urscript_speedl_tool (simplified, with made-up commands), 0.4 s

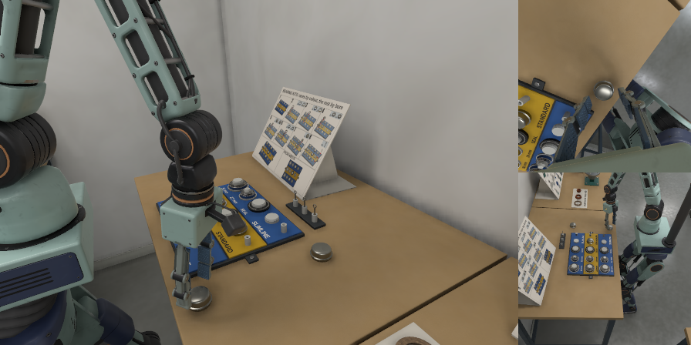R -141 401 429, -14 99 4, -32 0 -95, 62. Base. Camera 435, -2 40 91, 100 6 0

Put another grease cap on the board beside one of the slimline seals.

speedl(in_tool([0.004, -0.001, 0.031, 0.00, 0.00, 0.00]), a=5)
rq_move(140)
set_base([0.000, 0.000, 0.000])
